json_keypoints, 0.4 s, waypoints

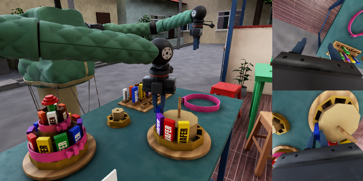R 795 -123 114, 0 0 -100, 96 26 0, 15. L 716 540 268, 0 0 -100, 12 -99 0, 74. Base. Camera 1057 -617 391, -56 76 -34, 81 58 -4
{"right": {"points": [795.3, -122.9, 233.7, 778.1, -127.4, 113.7, 811.9, -118.2, 113.6]}, "left": {"points": [716.6, 539.8, 387.5, 721.8, 493.1, 267.5, 710.6, 586.4, 267.6]}, "base": [0.0, 0.0, 0.000]}

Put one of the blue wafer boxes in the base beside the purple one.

{"right": {"points": [795.1, -123.8, 226.8, 780.5, -127.5, 106.8, 809.1, -119.7, 106.8]}, "left": {"points": [716.6, 539.9, 387.5, 721.9, 493.2, 267.4, 710.7, 586.6, 267.5]}}
